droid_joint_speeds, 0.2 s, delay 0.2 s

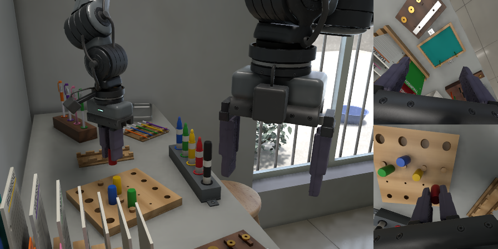R joints 2 61 -51 90 -41 -30 -80, 251 -412 99, 0 0 -100, -15 -99 0, 18. L joints 15 -9 -29 77 -6 -95 36, 463 -13 239, 0 0 -100, 0 100 0, 94. Torso joints 699. Base. Camera 860 63 442, -85 -40 -34, -43 90 1

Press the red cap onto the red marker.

[-0.13, 0.02, -0.18, 0.63, 0.06, -0.51, -0.06, 1.00, 0.00, 0.00, 0.00, 0.00, 0.00, 0.00, 0.00, 0.00, 0.000, 0.000, 0.000, 0.00]
